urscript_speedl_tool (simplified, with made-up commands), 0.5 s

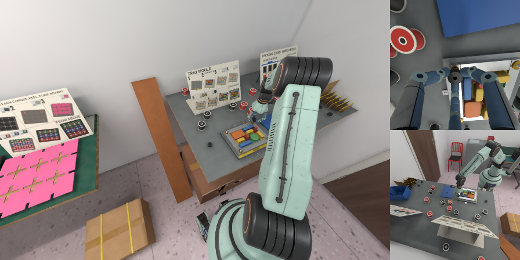R 391 630 585, 5 100 0, -19 1 -98, 24, tips 0 -19 146, 16 10 146, -18 11 146. Base. Head -25 52. Camera 1521, 0 79 62, 100 0 0

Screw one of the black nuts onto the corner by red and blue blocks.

speedl(in_tool([-0.001, 0.000, -0.001, 0.00, -0.01, -0.59]), a=5)
rq_move(181)
set_thumb([0.002, -0.041, 0.010])
set_index([0.040, 0.023, 0.013])
set_middle([-0.039, 0.027, 0.013])
set_base([0.000, 0.000, 0.000])
set_head([0.00, 0.00])
